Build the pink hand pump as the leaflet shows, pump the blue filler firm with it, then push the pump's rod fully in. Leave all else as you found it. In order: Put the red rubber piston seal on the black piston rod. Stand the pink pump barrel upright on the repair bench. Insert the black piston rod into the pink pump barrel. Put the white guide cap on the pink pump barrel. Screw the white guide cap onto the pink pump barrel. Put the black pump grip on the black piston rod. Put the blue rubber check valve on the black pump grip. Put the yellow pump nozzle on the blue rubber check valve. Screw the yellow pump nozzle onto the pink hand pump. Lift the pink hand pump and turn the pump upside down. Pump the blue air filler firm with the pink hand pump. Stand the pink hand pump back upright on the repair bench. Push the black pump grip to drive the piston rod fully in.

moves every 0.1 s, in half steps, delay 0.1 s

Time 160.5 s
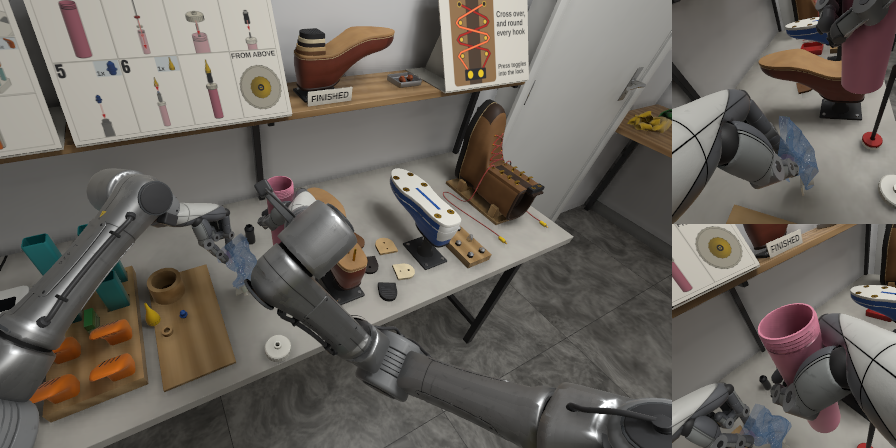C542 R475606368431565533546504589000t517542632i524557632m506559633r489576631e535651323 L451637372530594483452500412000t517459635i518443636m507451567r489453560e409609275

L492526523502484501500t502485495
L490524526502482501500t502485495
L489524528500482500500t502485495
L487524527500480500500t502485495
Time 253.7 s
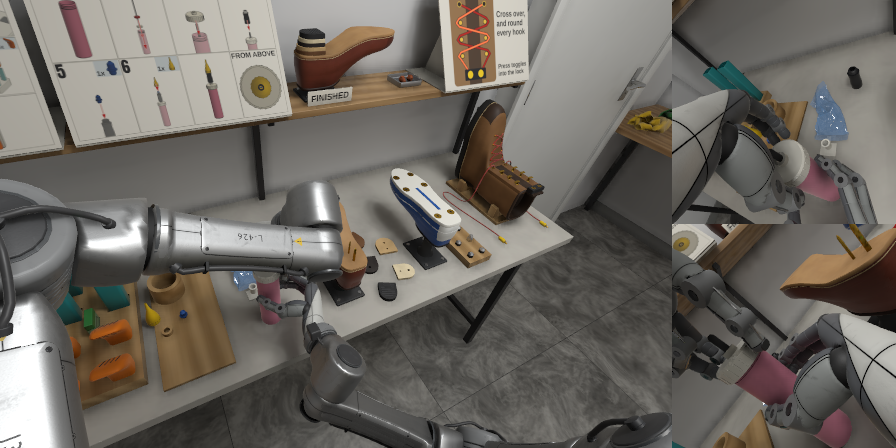C542 R475650362409513539539500592040t513519634i525574636m507575635r490576631e581685293 L474633363501600501596499471062t512489634i525410636m507410636r489457571e438555295

Rt496531492 L502498496499484502500m500505500
Rt496531492 Lt501496500i500505500m500506500
Rt496531492 Lt501496500i500505500m500506500
Rt496531492 L501498498499500502500t501496500i500505500m500501500
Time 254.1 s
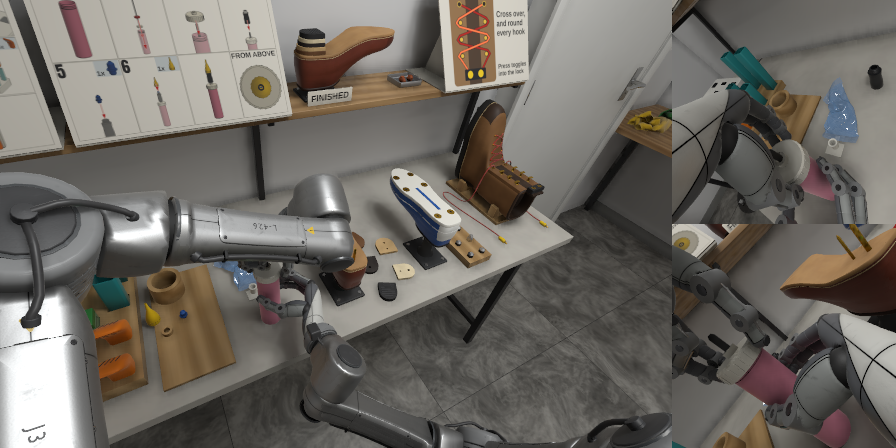C542 R475650362409513539539500592040t513519634i525574636m507575635r490576631e582685293 L474633363500600500598500478053t513485634i525415636m507416636r489457571e440555296

Rt496531492 Lt500501500i500505500
Rt496531492 Li500502500
Rt497531492 L499498497500508500500t501490499i500504499m499507498r500499499
Rt497531492 L499498497500528500500t502478496i499510498m499512497r500500497
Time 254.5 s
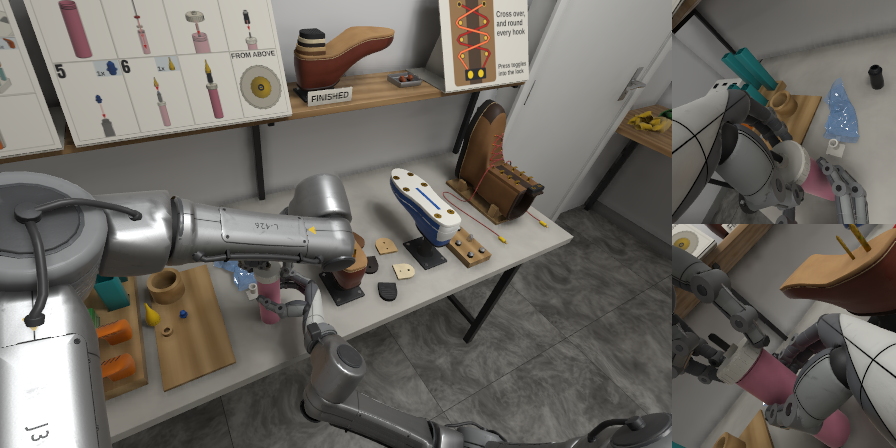C542 R475650362409513539539500592040t513519634i525574636m507575635r490576631e582685293 L474633363499600500597501478051t513485634i525419636m507416636r489457571e440555296

Rt497531492 L500500496500556500500t502470493i499514497m499516495
Rt497531492m499492498 L500498496501584498500t502471493i499514497m500515496r500500497e436500457
Rt497531492 L500498496501604498500t502471494i499516497m500517496r500500497
Rt497531492 L500498496501610498500t502472494r500500497e413512435
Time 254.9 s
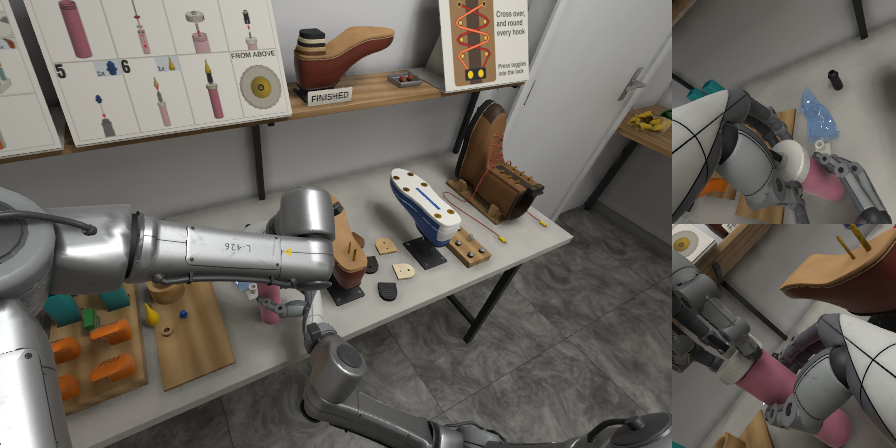C542 R475650362409513539539500592040t513519634i525574636m507575635r490576631e582685293 L474634363499600500578500437046t513481634i526420635m507418635r489457568e432555291

Rt497531492 L500498496501612498500t502471493i498515497r500500497
Rt497531492r499496499 L501498494501614498500t502470493m499516495r500499497e426518432
Rt497531492 L499500493501612498500t502470493r500499497
Rt497531492 L498500495501608498500t502471493r500499497e464496454
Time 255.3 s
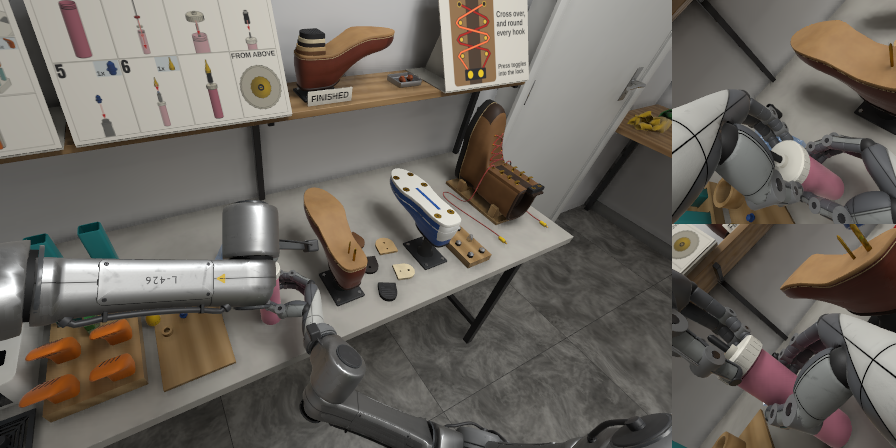C542 R475650362409513539539500592040t513519634i525574636m506575635r489576631e582685293 L474634362498600499509500400046t513482634i526420635m507418636r489456564e416557278

Rt497531492 L497500496499600497500t502471493e496466476
Rt497531492 L496498498499586497500t502471493r500499498
Rt497531492 L497498501501574498500t502471493e503502504
Rt497531492 L499498502501568498500t502471493r500498499e482564511
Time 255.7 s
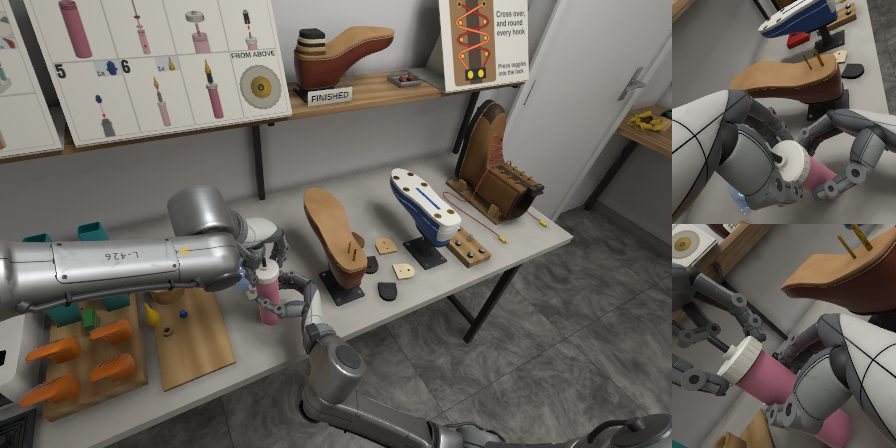C542 R474650362409513539539500592040t513519634i525574636m506575635r489576631e581685293 L473634362499600500444499417046t513482634i526421635m506418635r489455561e413552272

Rt497531492 L498500499498578499500t502471493e474616523
Rt497531492 L497500496498592499500t501470493
Rt497531492 L499500497498604499500t501470493
Rt497531492 L503500499497610501500t501471493
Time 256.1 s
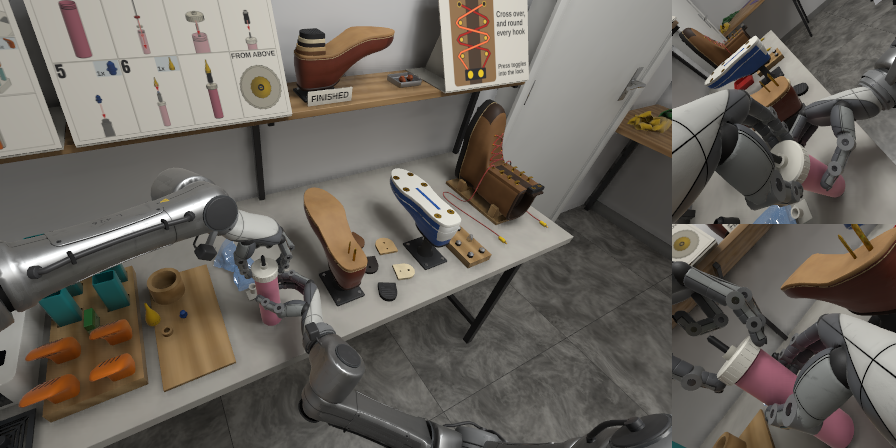C542 R474650362409514539539500592040t513519634i525574636m506575635r489576631e581685294 L473634362499600501404500471046t513482634i526420635m506418635r489453560e411574279

Rt497531492 L502498501497602501500t501471493
Rt497531492 L502498501497584501500t501471493e569530570
Rt497531492 L501498498497556501500t501471493
Rt497531492r500498500 L502498496497528501500t501471493m501515496
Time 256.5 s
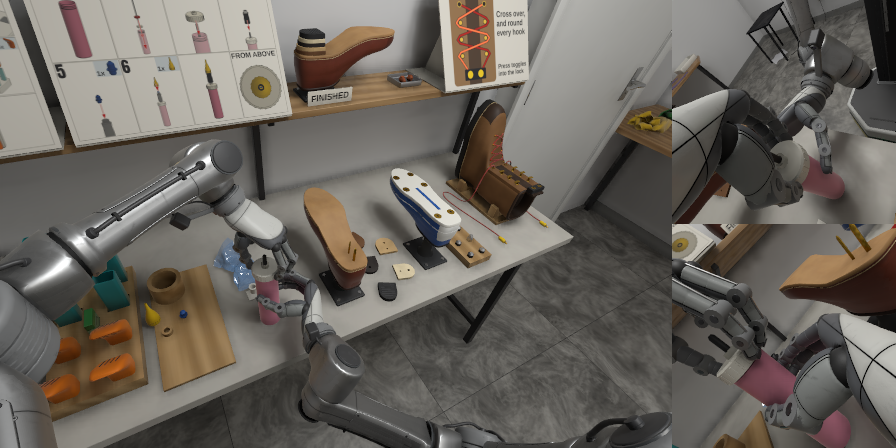C542 R475650363409514540541501591040t513518634i525574636m506575635r489574631e581685293 L473634362500600501403500526046t513482634i525420635m505419635r489453560e420581289

Rt497532491 Lt501471493
Rt497532491 Lt500471493
Rt498530493m500494498 L503498499t500472494i499514497
Rt498515497i499493498m500497499r500499500 Lt500486498i500507499m501507498
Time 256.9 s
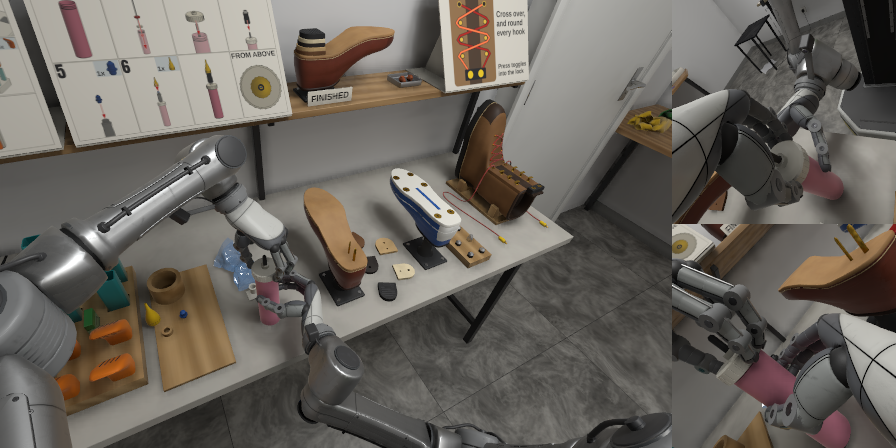C542 R475650362410513541541501591040t513518634i525574635m506574635r489574631e581685293 L473634362500600500405500531046t513482634i525420635m505419635r489453560e423581291

Rt500499500i500499500m500499500r500500499 Lt500501500i500500501m499500500
Ri500501500m500501500r500501500 Li500499500m500499500
hold
Rt500500499i500501500m500501500r500502500 Lt500499500i500498500m500499500
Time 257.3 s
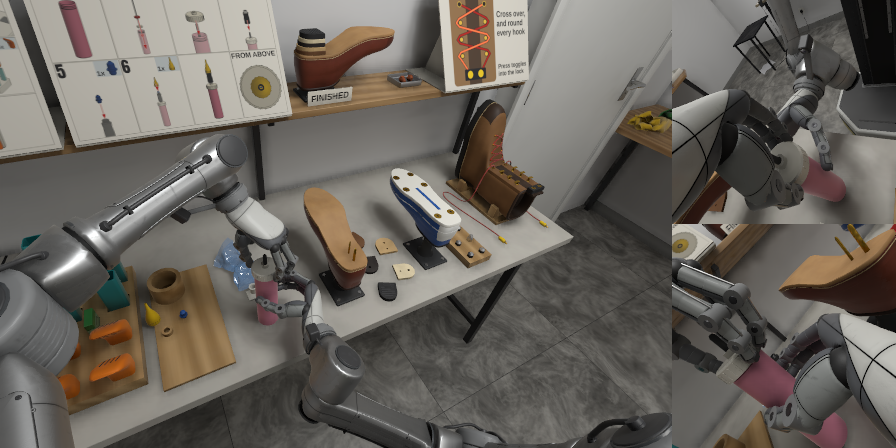C542 R475650362409513540540501592044t513516634i525576636m506576635r489575630e581685293 L473634362500600500405500532050t513485634i525419636m505417636r489453560e423581292

Rt500499500m500501500r500502500 Lt500501500i500498500m500498500
Rt499496500i500505500m500506500r500506500 Lt499504500i500494500m500495500r500501501
Rt499495500i500511499m500512500r500510501 Lt499507500i500492500m501492500r500502505
Rt499494500i500513500m500513501r500513501 Lt499505500i500493500m502494500r500501506
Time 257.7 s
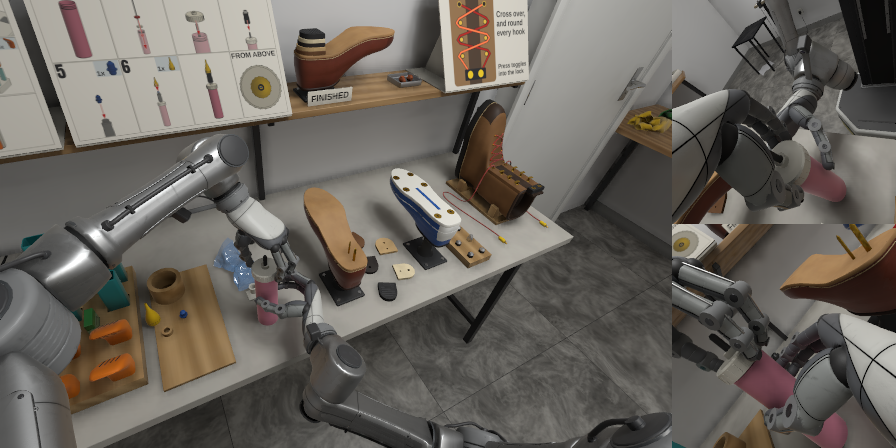C542 R475650362409513539539500592050t513513634i525580636m506580635r489579631e582685293 L473634362500600500405500533056t512487634i525415636m505414636r489454561e424581292

Rr500510500 Lt500501500r500501506
Rt500498500i500504500m500504500r500506500 Lr500501506
Rt500501500
Rt500502500 Lr500501503
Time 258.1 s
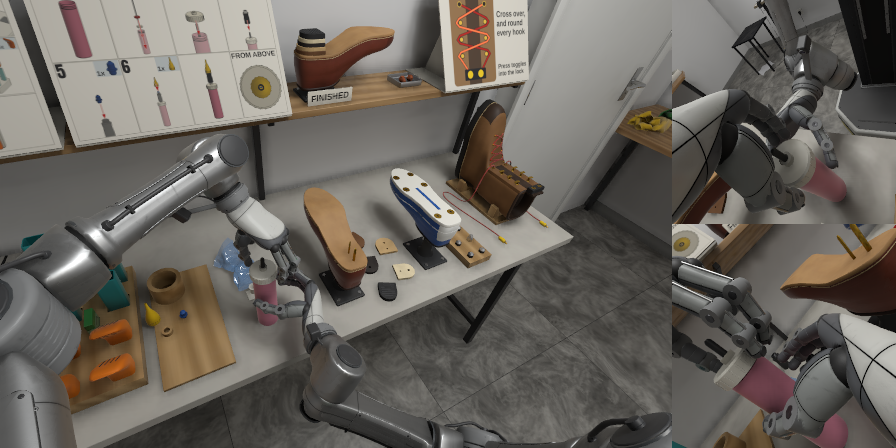C542 R475650362409513539539500592066t512509634i525591635m506591635r489591631e582685293 L473634362500600500405500533064t512490634i525410636m507409636r489456569e424581292

hold
hold
R501498498t500498500i500502500m500502500r500502500 L501490498r500500501
R500498496t499497500i500504500m500504500r500504500 L501480498
R504498491 L502464496
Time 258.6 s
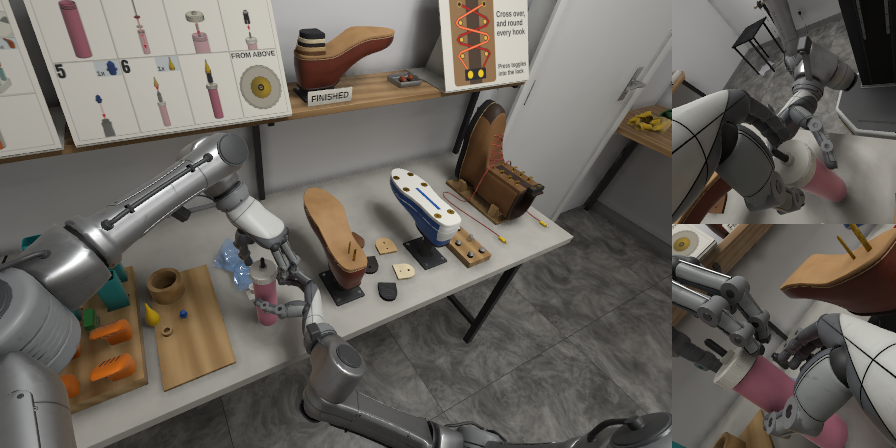C542 R475650362409513539539500592066t512510634i525592635m506592635r489592631e582685293 L473633362500600500405500533063t512489634i525410636m507409636r489456571e424581292

R512496488 L501450498500498500500t500499500i500501500m500502500e506474501
R522494486t500499500 L498446504498490499500t501495500i500505500m500506500e507468499
R533494482 L498456510495480496500t501492500i500508500m500509500
R543492478e537506491 L493474519494466493500t502490500i500510500m500506500
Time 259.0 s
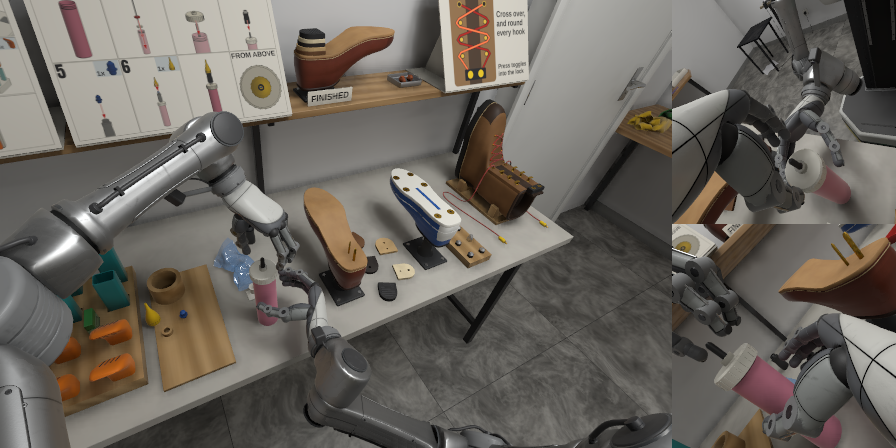C542 R478649360409513539539500592071t512508634i525595635m506595635r489595631e583686292 L472623363500600499404501528058t512487634i525413636m507413636r489456572e424576291

R549490476 L491490524493456490500t501496500i500505500m500506500
R548492478 L487502527490450489500t501497500i500504500m500504500
R539492483 L489508528491448487500t500501500i500501500m500501500
R527496489 L488510530491446487500t500493499i500505499m500503499r500500499e482508483
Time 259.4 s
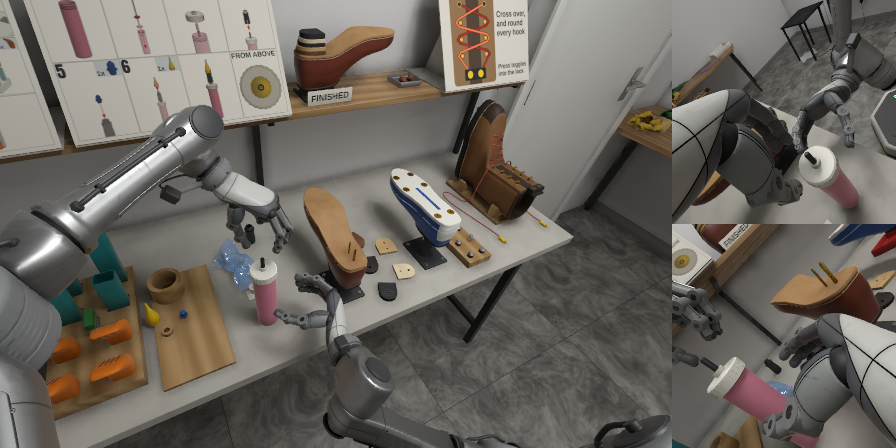C542 R487648355409514539539500592071t512508634i525595635m506595635r489595631e591687289 L471622368509599494400508497043t514480634i525420636m507420636r489456572e422575290

R517496492 L486510529491444487500t500499500i500501500m500501500r500501500
L486510529490444489500t500498500i500501500m500502500r500501500
R504498497 L486512531492444489500i500498500m501500500r500500501
L482518538493446488500m501500500r500499500
